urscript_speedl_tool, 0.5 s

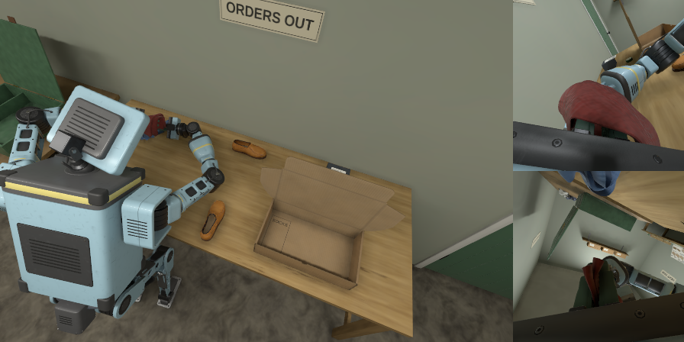R -474 929 978, -99 5 13, -7 59 -80, 4. L -436 838 909, 99 0 -16, -11 70 -70, 10. Base. Camera 1071, 5 79 61, 100 -6 0

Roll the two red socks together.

speedl(in_tool([-0.014, -0.053, -0.022, -0.04, -0.03, -0.63]), a=5) # right
rq_move(254) # right
speedl(in_tool([-0.008, 0.006, 0.002, 0.01, -0.05, -0.08]), a=5) # left
rq_move(232) # left
set_base([0.000, 0.000, 0.000])
